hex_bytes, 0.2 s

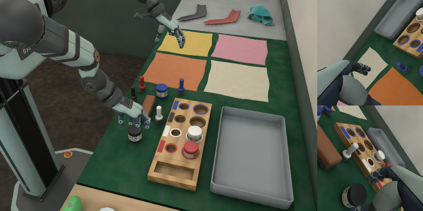R -84 612 607, 0 100 0, 99 0 -11, 62, tips 13 2 105, 20 76 106, 5 77 106, -8 34 55. L 37 500 931, 0 100 0, -96 0 28, 81, tips 13 11 103, 20 -89 104, 5 -89 105, -9 -34 56. Base. Camera 681, 0 66 75, 100 1 0

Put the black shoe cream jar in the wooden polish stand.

7FF8048778008008003A3800800800800800800800800800800800800800800800800800800000800800800800800800800800800800800800800800800
